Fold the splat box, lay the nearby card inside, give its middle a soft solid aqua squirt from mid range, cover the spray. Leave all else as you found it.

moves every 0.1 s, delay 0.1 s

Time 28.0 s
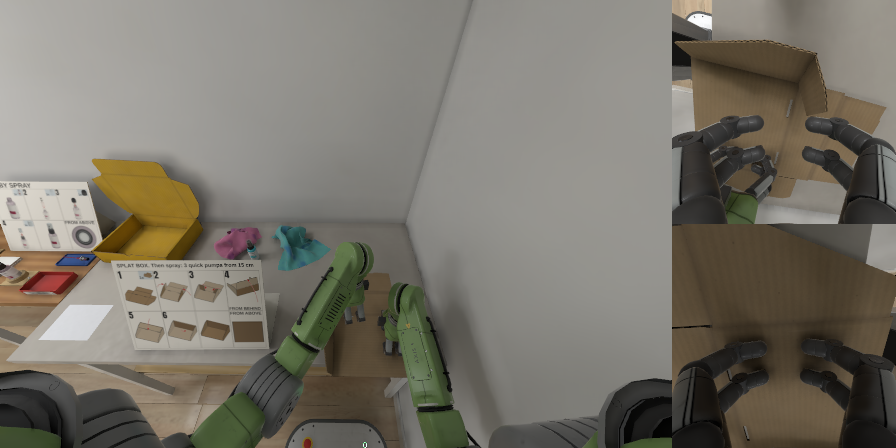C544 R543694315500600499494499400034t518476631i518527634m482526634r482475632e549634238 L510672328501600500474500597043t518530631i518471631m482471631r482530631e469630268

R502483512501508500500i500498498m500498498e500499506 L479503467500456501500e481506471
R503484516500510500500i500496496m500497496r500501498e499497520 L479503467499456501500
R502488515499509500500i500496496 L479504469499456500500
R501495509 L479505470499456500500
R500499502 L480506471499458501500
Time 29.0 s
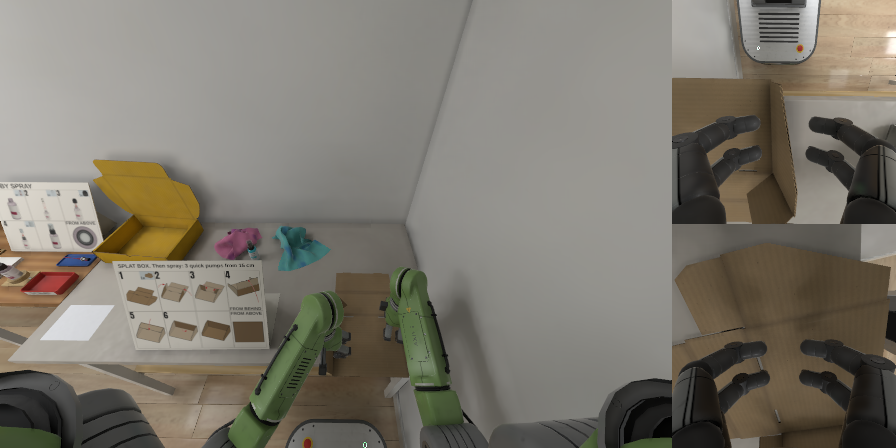C544 R545688323500600500480500402032t518476631i518524631m482524630r482476630e549634247 L492683303500600501400500502047t518532631i518469631m482469631r482532631e451643243

L503523500i500505500m500505500
L503514499t500495500i500505500m500505500r500494500
L503507498i500505500m500505500
L503502498i500505500m500505500r500494500
L503499499t500498500i500505500m500505500r500494500
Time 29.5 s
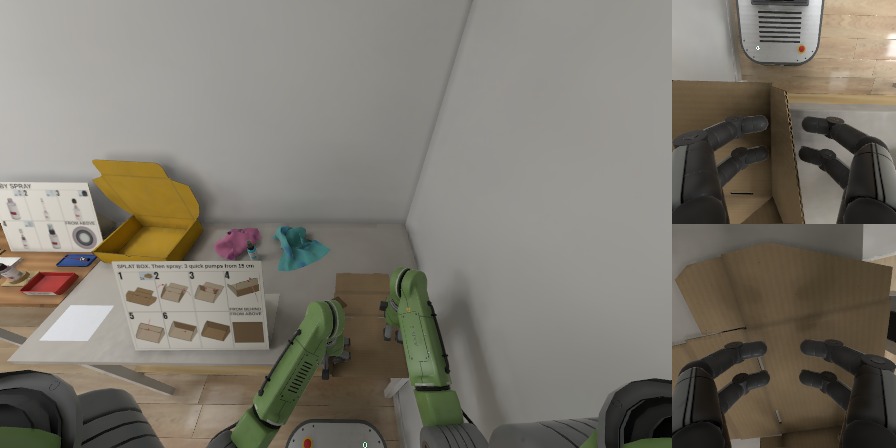C544 R545688322500600500480500402032t518476631i518524631m482524630r482476630e549634246 L494691303500600500400500502031t518524631i518477631m482478631r482523631e451647242

L502499500t500497500i500505500m500505500r500494500
L503499500t500497500i500505500m500505500r500494500
L503499499t500496500i500505500m500505500r500494500
L503499499t500496500i500505500m500505500r500494500
L503499499t500496500i500505500m500505500r500494500
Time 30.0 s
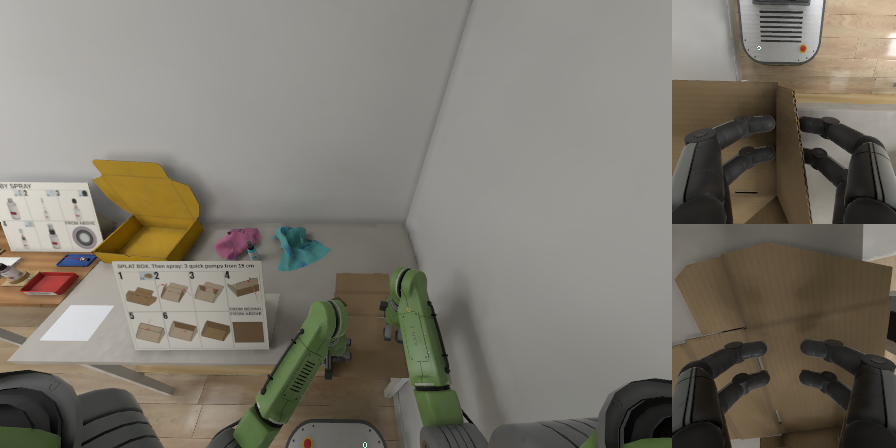C544 R545688322500600500480500402032t518476631i518524631m482524630r482476630e549634246 L495691303500600500400500502020t518520631i518484631m482484631r482515631e451647242

L503499499t500496500i500505500m500505500r500494500
L503499499t500495500i500505500m500505500r500494500
L503499499t500495500i500505500m500505500r500494499
L502499499t500495500i500501500m500505500r500499499
L502499499t500495499i500500499m500500499
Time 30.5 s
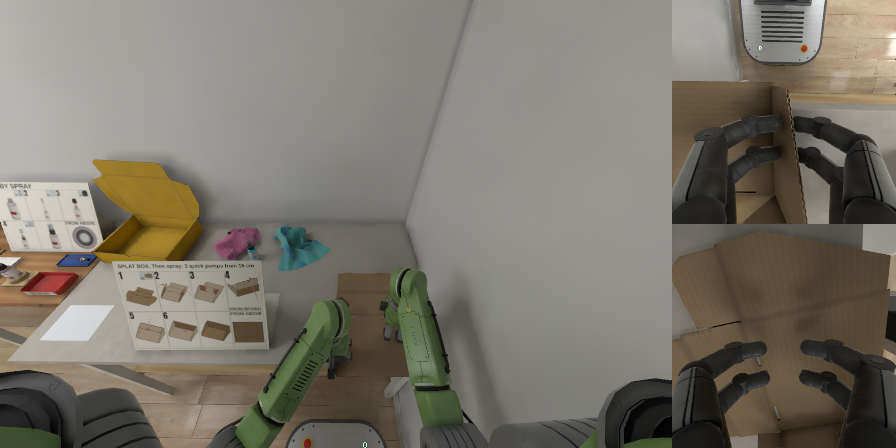C544 R545688322500600500480500402032t518476631i518524631m482524630r482476630e549634246 L497691303500600500400500502007t518513631i518490631m482490631r482509632e452647243

Lt500495499m500500499
L500500499t500497498i500506497m500507496r500492496
Lt500491493i500519488m500520487r500481487
Lt500484487i500528478m500528477r500473477
Lt500483486i500528475m500530474r500471475
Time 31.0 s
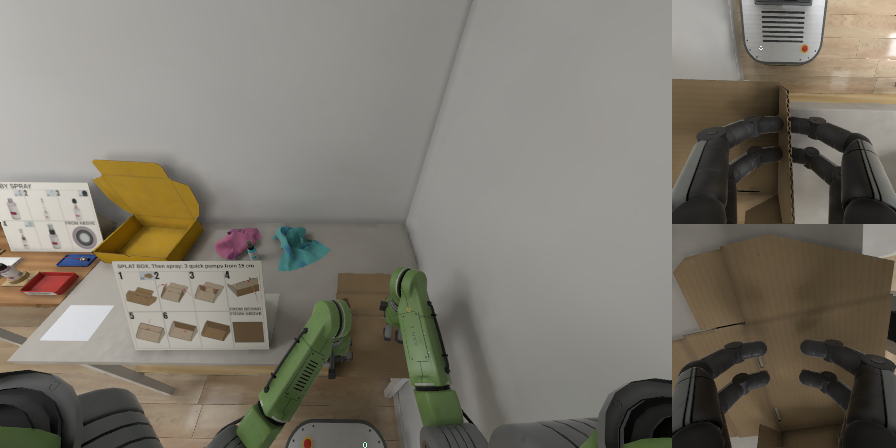C544 R545688322500600500480500402032t518476631i518524631m482524630r482476630e549634246 L497691303501600500400501502000t518507628i518493630m482492630r482507629e452647243

L496500498t500484488i500527476m500529475r500472477
L492500498
L485500498
L477500497
R500499499500506500500 L472500496
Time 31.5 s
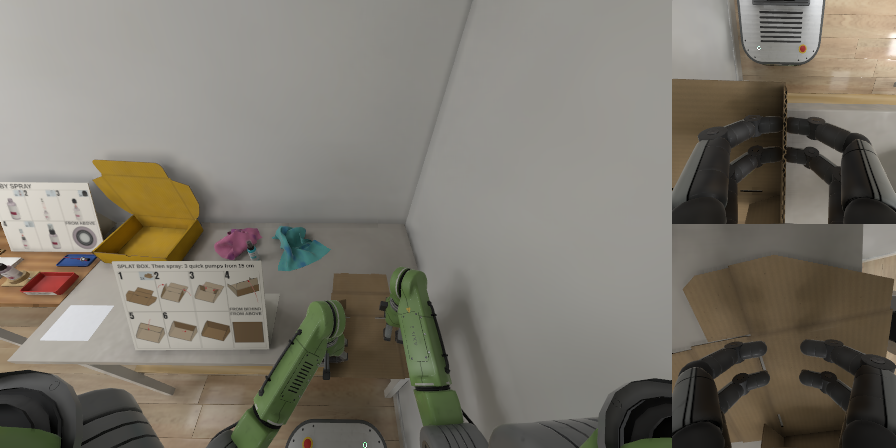C544 R545688322500600500480500402032t518476631i518524631m482524630r482476630e549634246 L493691302501600500400501502000t518507628i518493630m482493630r482507630e450647242

R500498500499516502500 L470500496
R500497501498524503500 L470500497500499501500
R501497501497527503500 L471500497
R502498500497527503500 L471500497
R501498500497527504500 L471500497
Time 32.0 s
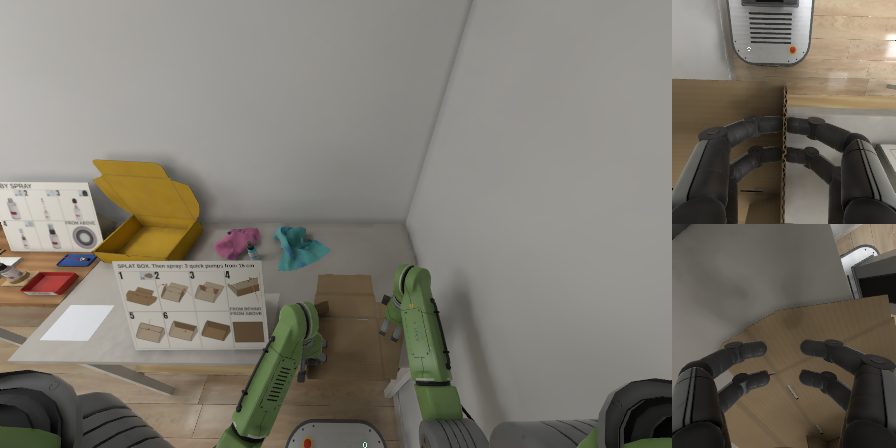C544 R545687323495600497448495415032t518476631i518524631m482524630r482476630e549634248 L478691301501600500400501502000t518507628i518493630m482493630r482507630e447646234

R501497501497527504500 L478500497t500492495i500516489m500517489r500484490
R501497501498527503500 L488500498t500500499i500501500m500501500r500499500
R501497500498525503500 L496500499t500501500i500499500m500499500r500501500
R501498500498524503500 L498500499t500502500i500498500m500498500
R501498501497523503500 L499499499t500502500i500498500m500498500r500502500
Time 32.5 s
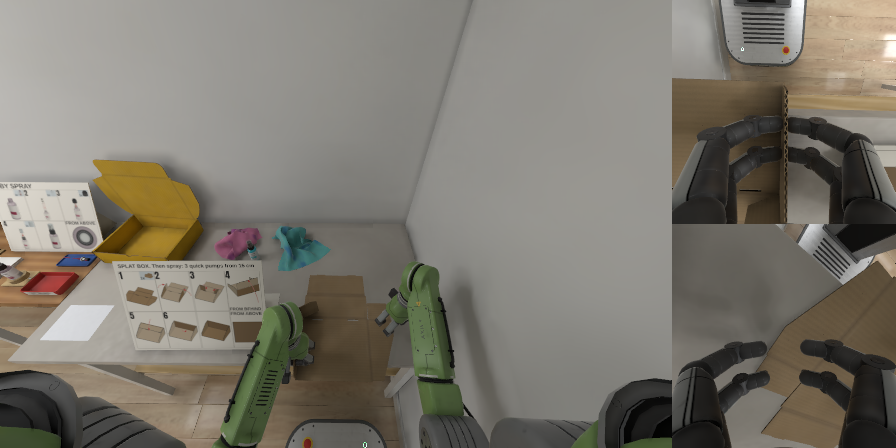C544 R546686324488599497415488448032t518476631i518524631m482524630r482476630e550636250 L470691301500600500400500502001t518509629i518492630m482492631r482508630e446645229

R501498501498521503500 L499496500t500502500i500497500m500498500r500502500
R501499500498518503500 L498491500t500509501i500491500m500491500r500510500
R501500500498516502500 L497484499t500514502i500486500m500486500r500514500
R501504499498517502500 L496476499t500514501i500486500m500485500r500515500
R501512499498521503500 L495471499
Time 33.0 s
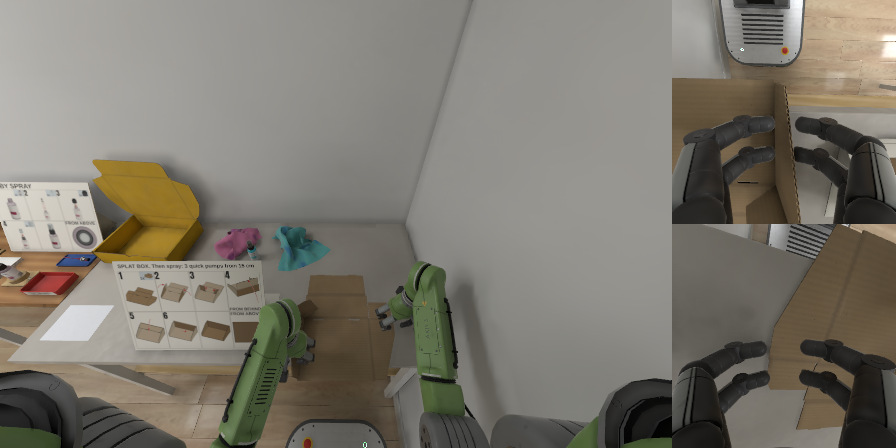C544 R546686324482598498403482481032t518476631i518524631m482524630r482476630e550638250 L469686301500600500400500502024t518521630i518481630m482481631r482520630e447644230

R500515499499518502500 L499475502500509500500t500499500i500499500m500499500r500500501
R500508500500510501500 L506487507500526500500t500498500i500501500m500501500r500499500
L511496512500540500500
R500500500500500500500 L513500513500544500500
L513500513500545500500
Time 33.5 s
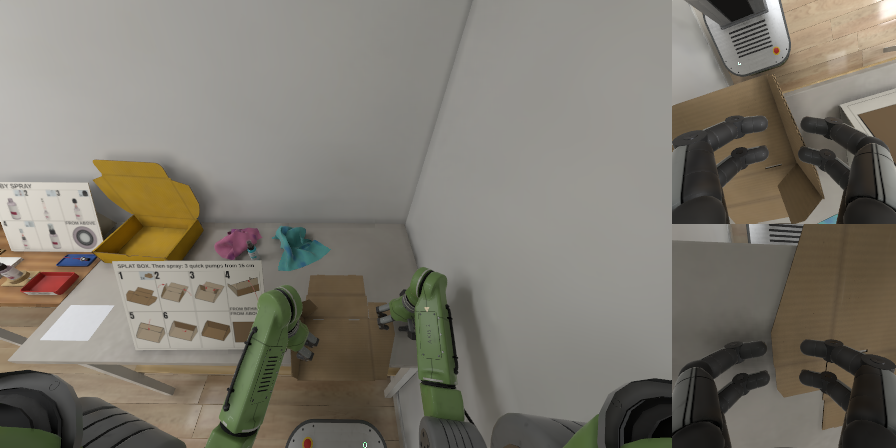C544 R546690325479598501402479502032t518476631i518524631m482524630r482476630e550640249 L471678304500600500409500541031t518524630i518476630m482476631r482524630e448639234

L513499513501545500500
L513499513501544500500
R500499498 L513499512501544500500
L512502512500541500500
L511506510500537499500
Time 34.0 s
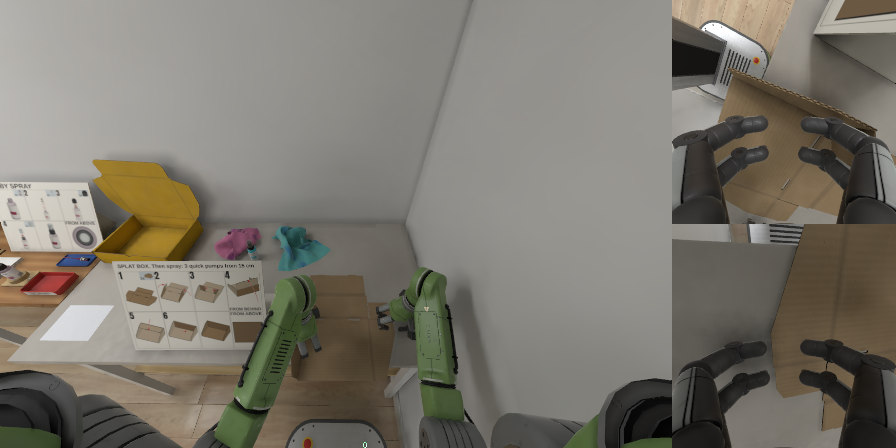C544 R546690324479598500402479501032t518476631i518524631m482524630r482476630e550640248 L478678311499600500466500594031t518524630i518476630m482476631r482524630e450636242

L508516507500527499500
L504529503501514499500
L501532500
L499521499
L499510499501500500500
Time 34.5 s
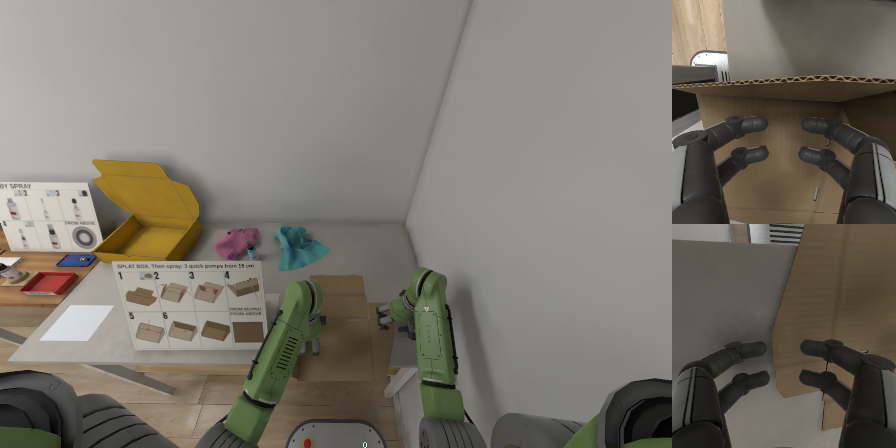C544 R546690324479598500402479501032t518476631i518524631m482524630r482476630e550640248 L481690314500600499498501600031t518524630i518476630m482476631r482524630e451640244

hold
hold
hold
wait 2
L499499498
hold
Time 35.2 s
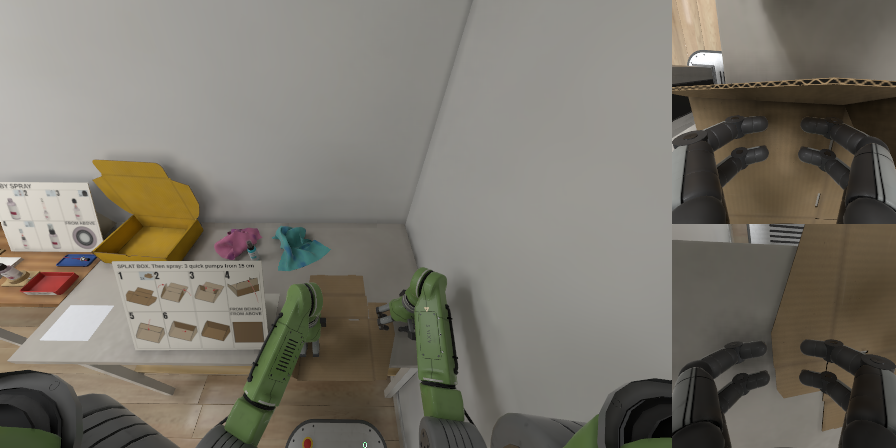C544 R546690324479598500402479501032t518476631i518524631m482524630r482476630e550640248 L481691314500600500498500600031t518524630i518476630m482476631r482524630e451640244

L499499498
hold
L500499499
R500501499 L501500499
R501507499 L502506498
R503514499500499500500 L503513497500499500500
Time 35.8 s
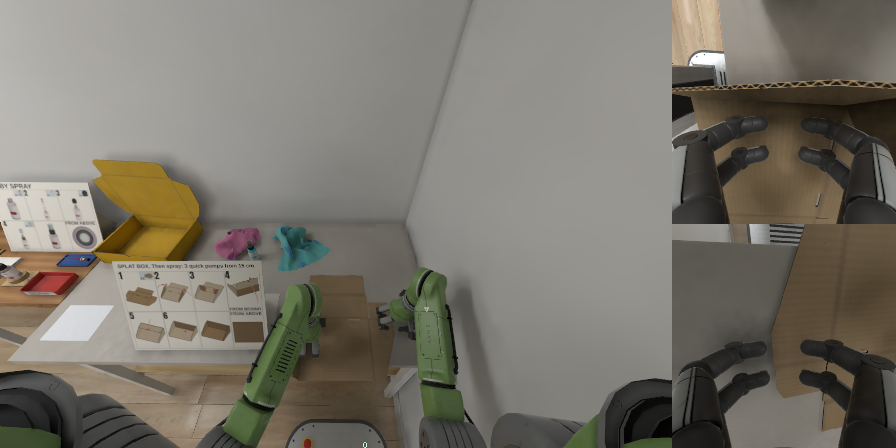C544 R546690324480598500402479501032t518476631i518524631m482524630r482476630e550640248 L481691314500600500498500600031t518524630i518476630m482476631r482524630e451640243

R502515498 L503515497
R499510499 L503513497
R496504499 L501511498
R494502499 L500511498
R493502499 L500512498t500501501
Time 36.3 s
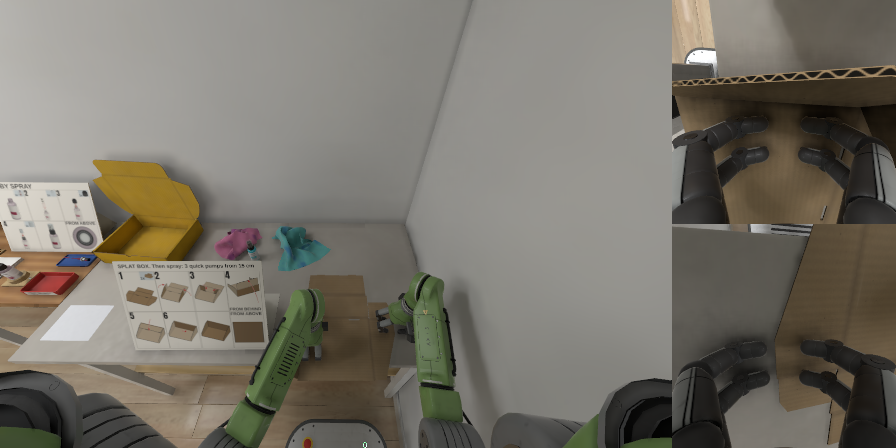C544 R546696324480598500402480501032t518476630i518524631m482524630r482476630e550642248 L482696314500600501497499600031t518523630i518477629m482477629r482523630e451642243

R493502500
R493502501t501500501 Lt500498500i500504500m500504500r500495500
R493501501500500502500 Lt500495499i500509498m500509498r500491498
R495497500500500509500 Lt500493498i500511497m500511497r500489496
R497492499500500515500 Lt500495500i500507499m500507499r500493498
